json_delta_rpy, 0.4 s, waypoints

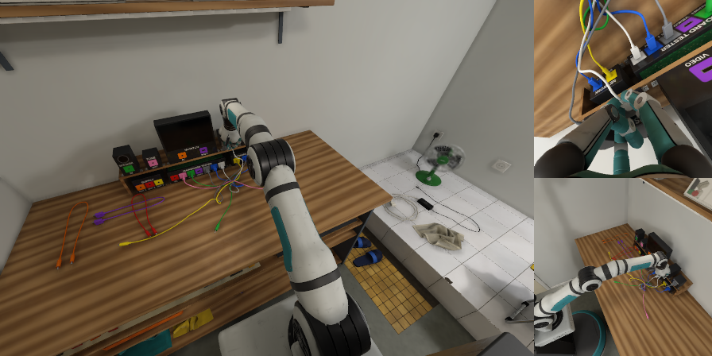R 871 -31 156, 38 0 -92, 92 6 38, 26, tips 0 28 100, 9 -5 149, 13 11 152, -15 11 151, -9 -5 149. Base. Camera 18 153 735, 67 -30 -68, -41 -91 0

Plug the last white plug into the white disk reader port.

{"arm": {"position": {"x": 3.9, "y": 0.5, "z": 2.7}, "rotation": {"roll": 0.0, "pitch": -0.8, "yaw": 0.0}, "grip": 0.08, "thumb": {"thumb_x": 0.0, "thumb_y": -0.1, "thumb_z": -0.6}, "index": {"index_x": -15.1, "index_y": 10.2, "index_z": -9.7}, "middle": {"middle_x": -14.8, "middle_y": -2.3, "middle_z": -4.8}, "ring": {"ring_x": 14.4, "ring_y": -0.2, "ring_z": -3.6}, "little": {"little_x": 5.0, "little_y": 18.3, "little_z": -6.6}}, "base": {"forward": 0.0, "left": -0.1, "turn_left": 0.0}}
